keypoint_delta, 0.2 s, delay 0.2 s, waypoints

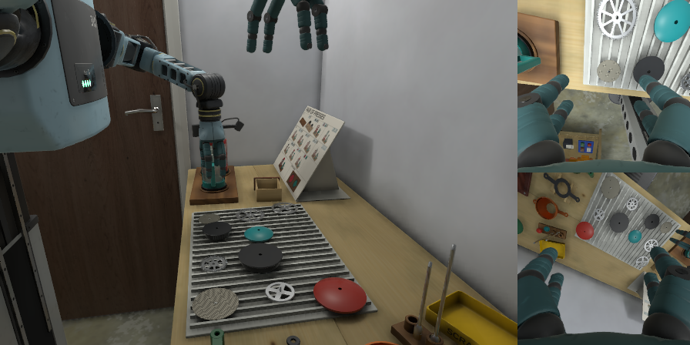R 43 -31 572, 0 100 0, -65 0 76, 110, tips 19 -63 131, 19 63 131, -19 63 131, -19 -63 131. L -130 276 876, 0 100 1, 28 1 -96, 82, tips 19 50 131, 19 -49 131, -19 -49 131, -19 49 131. Base. Camera 1201, 0 32 95, 100 1 0

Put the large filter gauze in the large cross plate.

R500500500499501505502500496i500500500m500500500r500500500 L513529387442500503559501493t500500500i500499500m500499500r500501500 B500500500
